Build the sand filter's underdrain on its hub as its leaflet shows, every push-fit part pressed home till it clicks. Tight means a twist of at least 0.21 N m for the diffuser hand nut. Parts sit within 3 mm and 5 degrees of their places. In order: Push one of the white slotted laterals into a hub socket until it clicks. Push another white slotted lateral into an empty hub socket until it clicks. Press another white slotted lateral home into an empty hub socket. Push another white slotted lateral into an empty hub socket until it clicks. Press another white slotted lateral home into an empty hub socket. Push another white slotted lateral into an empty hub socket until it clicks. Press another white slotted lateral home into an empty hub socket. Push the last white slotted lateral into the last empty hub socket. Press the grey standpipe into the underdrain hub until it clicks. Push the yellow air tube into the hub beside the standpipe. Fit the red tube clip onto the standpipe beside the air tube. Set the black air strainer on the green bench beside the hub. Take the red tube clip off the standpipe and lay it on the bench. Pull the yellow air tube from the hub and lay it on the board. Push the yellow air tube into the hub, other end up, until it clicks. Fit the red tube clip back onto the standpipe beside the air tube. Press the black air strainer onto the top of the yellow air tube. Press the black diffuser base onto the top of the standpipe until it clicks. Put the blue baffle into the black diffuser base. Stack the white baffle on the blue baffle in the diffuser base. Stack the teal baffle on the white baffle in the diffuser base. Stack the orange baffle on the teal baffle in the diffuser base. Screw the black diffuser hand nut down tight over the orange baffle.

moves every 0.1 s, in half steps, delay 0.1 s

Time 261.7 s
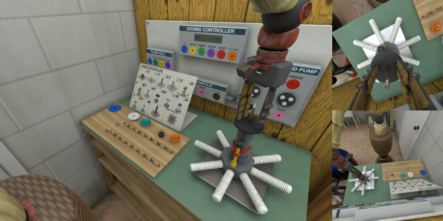C534 R563571352500600500455500589048e478455309

R496528498
R495538497
R495544497
R495550497
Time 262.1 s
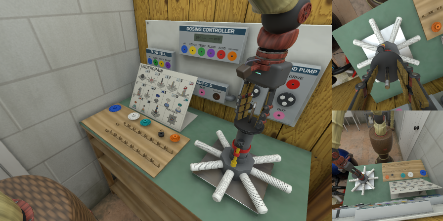C534 R563572352500600501455500589049e480456309

R495554497
hold
hold
hold
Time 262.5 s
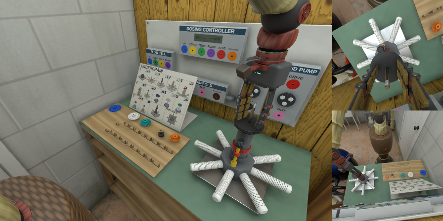C534 R563572352500600500455500589049e480457310

R496540496500500500503
R496528496
R497510496
R497492496
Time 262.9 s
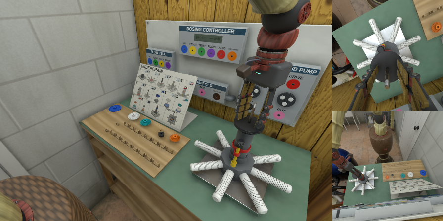C534 R563572352500600500455500589049e479456309

R496472498
R496446498
R493410496
R487388498
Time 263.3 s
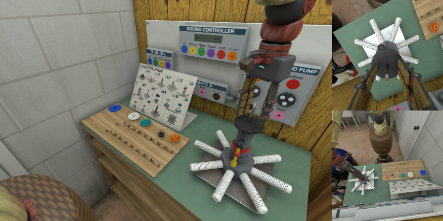C534 R563563352500600500455500589053e476452307

R466390519500498500500
R440416544499496502500
R414462569499492502500
R400502580500492500500
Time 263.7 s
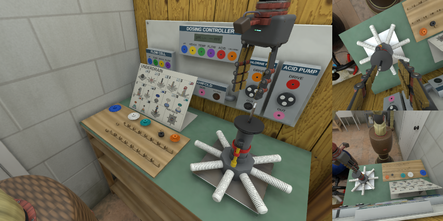C534 R553546360500600500452500588053e466445308

R392534583500492500500
R396542580500492500500
R397548578501492503500
R398548577502492501500
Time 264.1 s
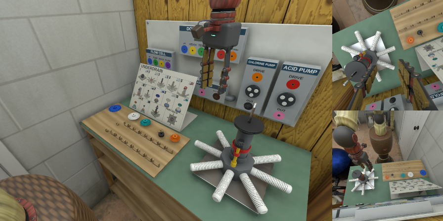C534 R532555376501600499447501585053e458444313

R397550578502492501500
R397550578502492501500
R398550579502492501500
R398550579502492501500
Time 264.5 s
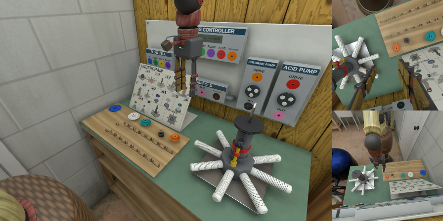C534 R512565392501600500443501582053e452446321

R398550579502492501500
R399550577502492501500
R399550577501492503500
R399550577501492503500
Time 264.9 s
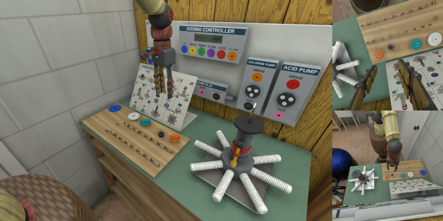C534 R491576408501600499439501579053e446450332

R399550577502492501500
R399550577504492502500
R399550577504492502500
R401550578502492501500
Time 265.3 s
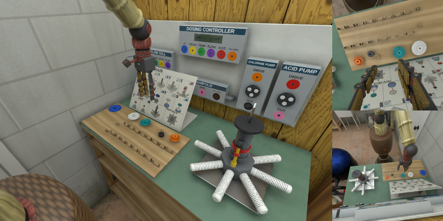C534 R471587424500600499434501575053e439457343

R403550579502492501500
R403550579502492501500
R403548579504494502500
R401548578504494502500
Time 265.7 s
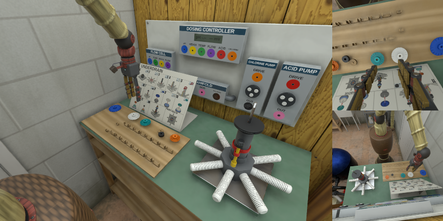C534 R450598441501600499430501572053e431467356

R402548577504492502500
R402550577502492501500
R401550578502492501500
R401550578502492501500
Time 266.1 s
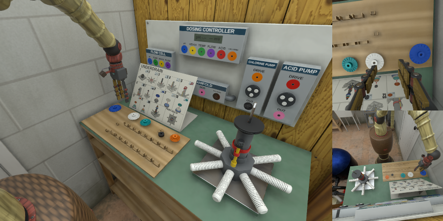C534 R430608456501600499427501568053e422481368

R407546575504492502500
R418542567504494502500
R438530550504494502500
R459518533
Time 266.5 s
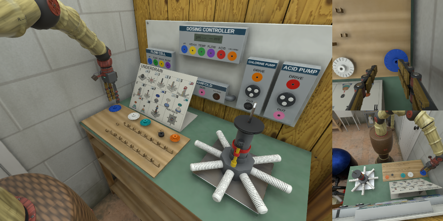C534 R413618470501600499424501565053e413496377

R481506515
R496500504502500501500
hold
hold
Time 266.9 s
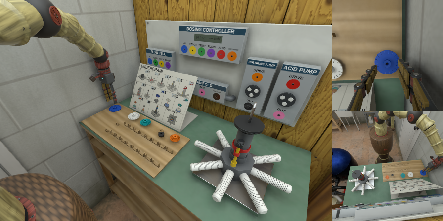C534 R410619472500600500423500564053e412499379

R502496496
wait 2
R504494496
R505494494
hold
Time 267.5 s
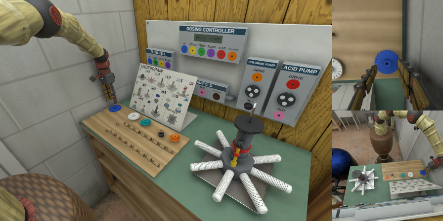C534 R411619472500600500423500564053e412498378

hold
hold
R501508498500500500483
R501518498
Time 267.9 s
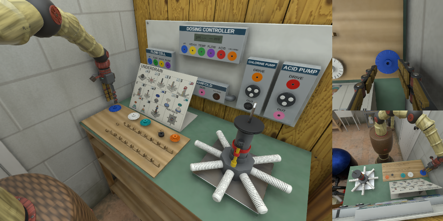C534 R411619472500600500423500564053e412499379

R501528498
R503526499
R501528498
R501524498
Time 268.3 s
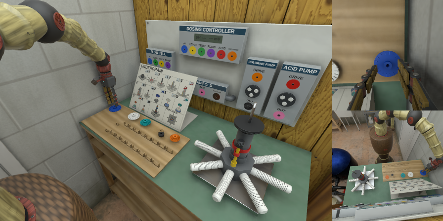C534 R411626472500600500423500564046e412504380

R501524498
R502522496
R502512496
hold
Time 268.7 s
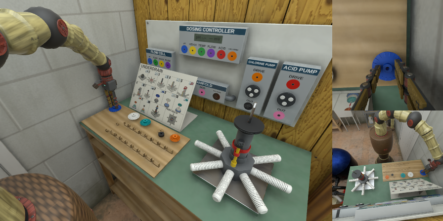C534 R411631473500600500423500564036e412507381

hold
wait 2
R499496497500500500478
hold
hold
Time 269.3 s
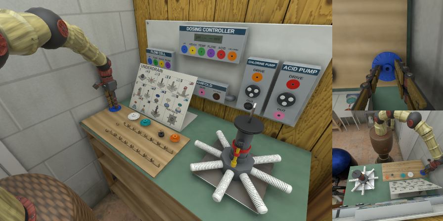C534 R411631473500600500423500564036e412507381

R502496496
hold
hold
hold
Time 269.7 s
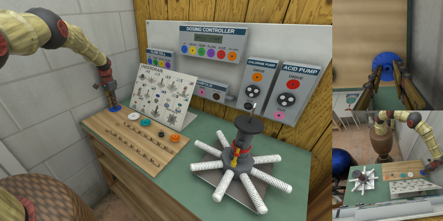C534 R411631473500600500423500564023e412507381

hold
hold
hold
hold
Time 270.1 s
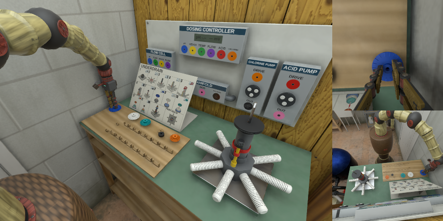C534 R411631473500600500423500564022e412507381

hold
R500488496
R500478496
R511462487
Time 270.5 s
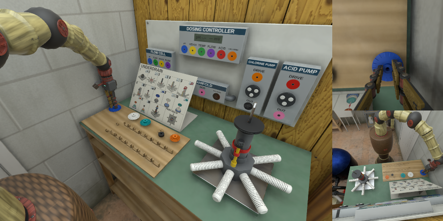C534 R411629473500600500423500564022e412506381

R531446473500502500500
R555434456502504501500
R578430438500506500500
R588434425499506502500
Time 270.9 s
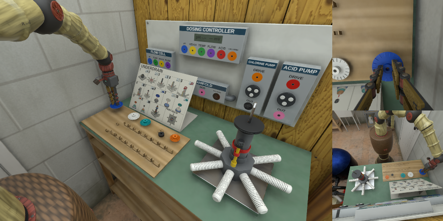C534 R421618465500600501425499566022e417491374

R594436422497508501500
R596440423498508499500
R597444421498508499500
R595444420498508499500
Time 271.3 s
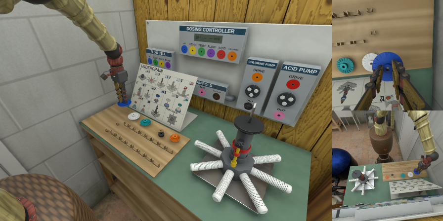C534 R440607450499600501428499570022e427475363

R598442419498508499500
R598442419496508498500
R598444419496506498500
R597444421498506499500
